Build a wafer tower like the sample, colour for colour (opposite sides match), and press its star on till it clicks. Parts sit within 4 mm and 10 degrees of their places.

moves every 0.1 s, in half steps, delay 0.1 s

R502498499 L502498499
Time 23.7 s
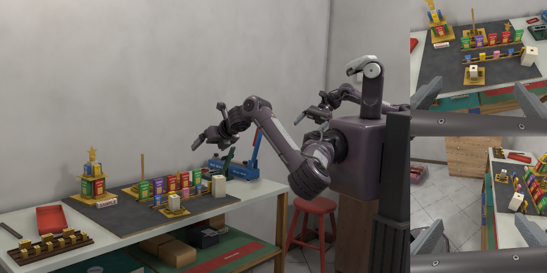C511 R616581722433550445430482569110e728567721 L504583624455560566587511549110e572583529

R502494499 L502494499
R502486499e498486501 L502486499e498486501
R502474499e500472500 L502474499e500472500
R503462497e498464499 L502462499e498462499
R503454497e496464501 L503454497e493460502
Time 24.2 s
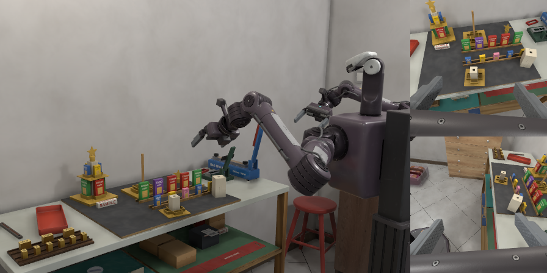C511 R616575722433550445430482569110e728562720 L504578624455560566587511549110e572577529

R502456499e495462503 L502456499e493462502
R502460499e498460501 L502458501e496460501
R501460498e498458501 L502458501e498458499
R502458499e498458501 L502456499e498456499
R502456499e498458501 L503456497e500458500
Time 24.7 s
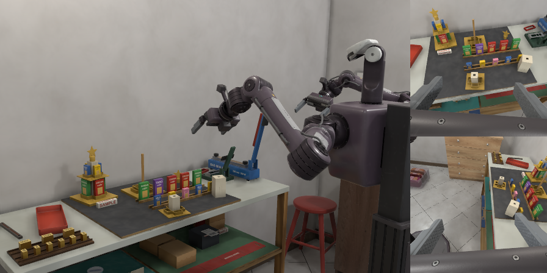C511 R616562722433550445430482569110e727551721 L504564624455560566587511549110e572566529

R502458499e498458499 L502458499e498458499
R502466499e500466500 L502466499e498466501
R502468499e498470501 L502468499e498470501
R502466499e498466501 L502464499e498466501
R502462499e500460500 L502462499e500460500
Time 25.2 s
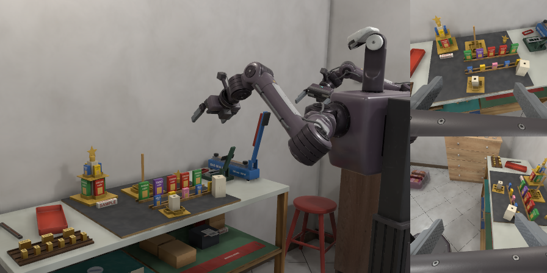C511 R616552722433550445430482569110e727541721 L503554624455560566587511549110e572556529

R502464499e500464500 L502464499e499462502
R502466499e498468501 L502466499e498466501
R502468499e498468501 L502466499e498468501
R502470499e500466500 L502470499e500468500
R502478499e502472501 L502478499e504472499
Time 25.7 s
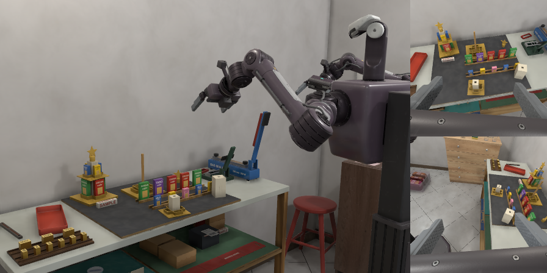C511 R616544722433550445430482569110e728531721 L503546624455560566587511549110e572547529

hold
hold
hold
hold
hold
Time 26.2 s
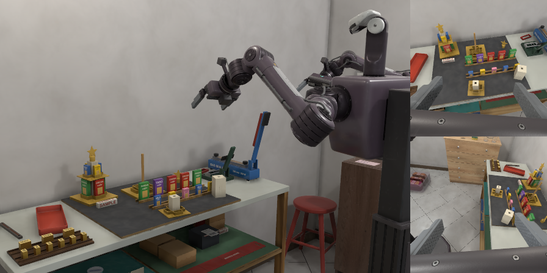C511 R616543722433550445430482569110e728530721 L503545624455560566587511549110e572545529

hold
B503505505
B509513512
B515522520
B520530528
B524538535
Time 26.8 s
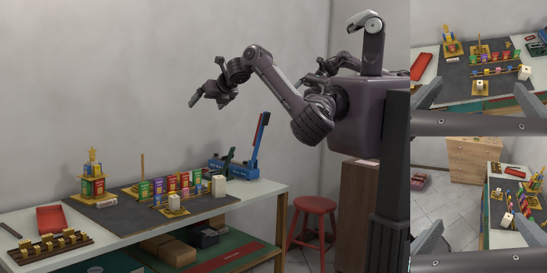C511 R604543721435549442427481566110e710530726 L496545618452560564584512553110e567545525

B528544540
B531549544
B533552548
B534555551
B534556552
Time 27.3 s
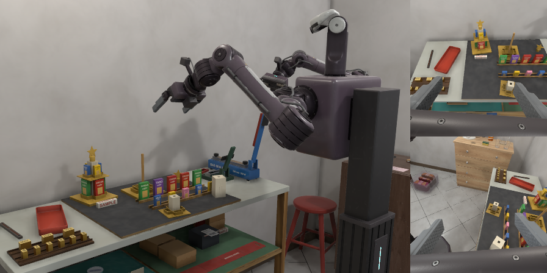C511 R548543710447549431416482551110e657530734 L462545588441560554573511567110e551545511

B534556551
B533553549
B532550547
B529546543
B526541537
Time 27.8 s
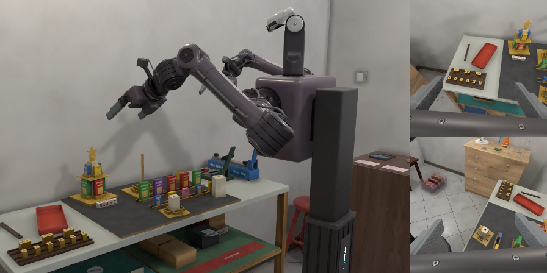C511 R497543688462550422408482534110e600530733 L435546552432560542559511580110e537545494

B521533531
B517525524
B512518517
B506509509
hold
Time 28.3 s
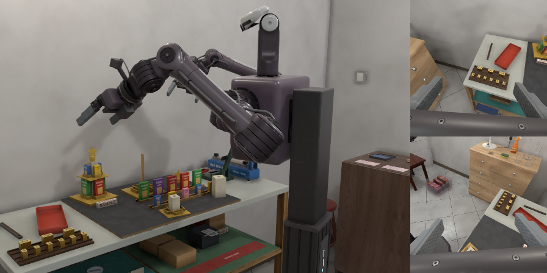C511 R476543676468550419405482526110e576530729 L425546535429560536552511585110e532545486

hold
hold
hold
hold
hold
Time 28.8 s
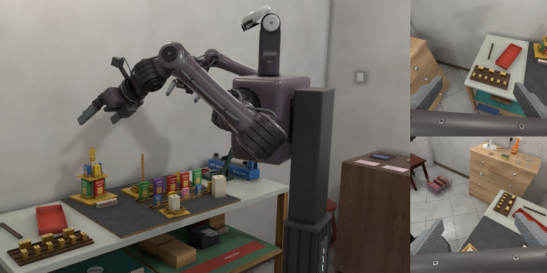C511 R477543677468549419405482527110e575530729 L426545536429560536552511584110e532545486

hold
hold
hold
hold
R499510504500508500460
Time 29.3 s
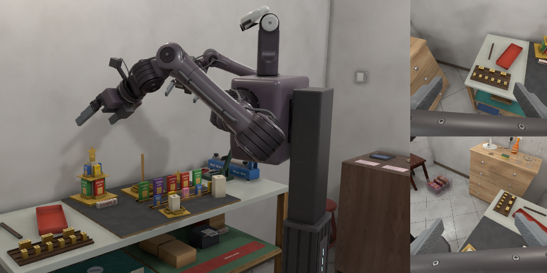C511 R477543676468550419405482526110e575530729 L426545536429560536552511585110e532545486

R495524509498516499460
R494536515496526499460
R493544519496534499500
R494548523496536499500
R493550525496536499463
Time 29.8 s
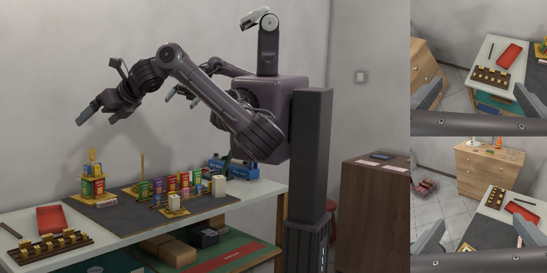C511 R474552680451548427413484547090e586537729 L426545536429560536552511584110e532545486

R492552523496538499500
R490552522496538499500
R490552522498536499500
R492552523498536499500
R493550525496538499500
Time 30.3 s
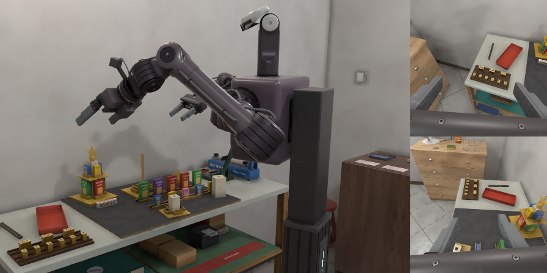C511 R471567686429547447435486575060e597542727 L426545536429560536552511585110e532545486

R495552526496538499500
R495552526496536499500
R493552525496536499500
R493552525497538497500
R496552524497538497500
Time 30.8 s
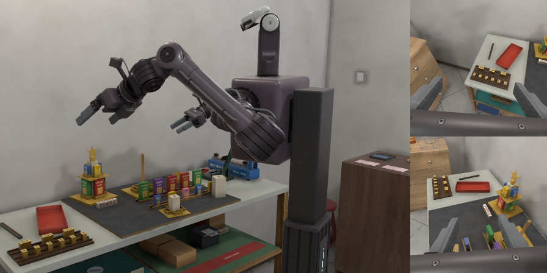C511 R468583694415547476469491595060e601545726 L426545536429560536552511585110e532545486

R496552524498538499500
R497552526498536499500
R497552526496536499500
R497552526496538499500e474516505
R497552526496538499500e470522504
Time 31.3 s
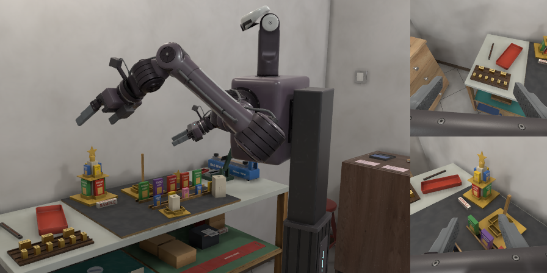C511 R467598701412548506504495600060e597550727 L426545536429560536552511585110e532545486

R499550527498538499500e468530502
R500554523497536497500
R500552525497536497500
R500552525496538499500
R501552525498538499500
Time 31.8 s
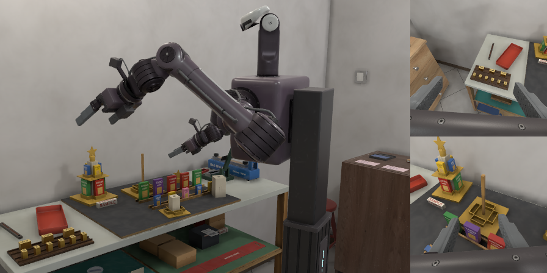C511 R466611708419550532535497594060e588559727 L426545536429560536552511585110e532545486

R502552523498536499500
R502550523496536499500
R502550523496536499500
R502548523498536499500
R504540518498528499500
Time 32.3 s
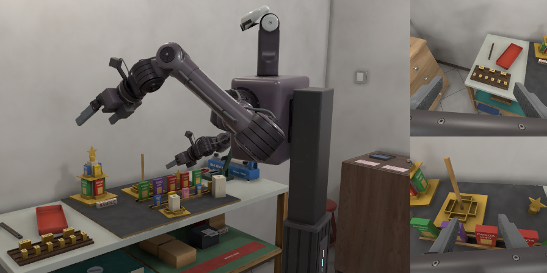C511 R466626714435552556565500576060e575569724 L426545536429560536552511585110e532545486

R503526511498520499500
R503512505
R501502502500504500500
hold
hold
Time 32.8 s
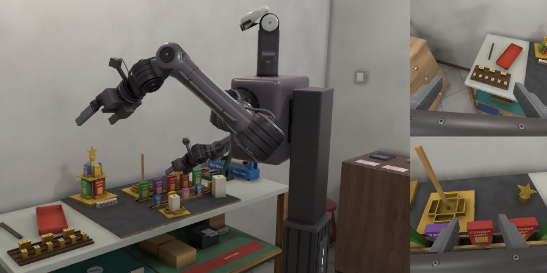C511 R465631717444553564575500566060e571572722 L426545536429560536552511585110e532545486

hold
hold
R504498501
R506498502
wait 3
R499514502500498500497
